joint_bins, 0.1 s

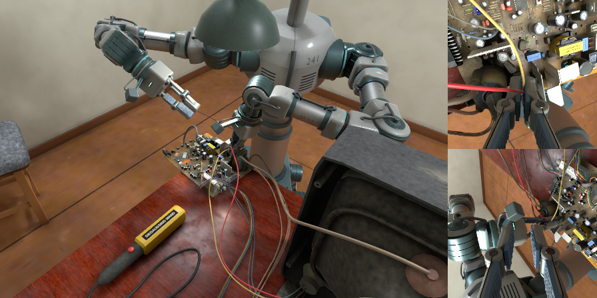R joints 71 94 -38 124 -39 64 -139, 406 -266 211, 19 80 -57, -13 -56 -82, 20. L joints 99 2 -80 107 88 -87 49, 356 -147 48, -9 -22 -97, -81 -55 20, 1. Torso joints 156. Base. Camera 1046 -134 636, -76 -5 -65, -10 99 5

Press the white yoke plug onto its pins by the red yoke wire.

128 128 128 128 128 128 128 53 127 128 127 128 127 128 128 0 128 128 128 128
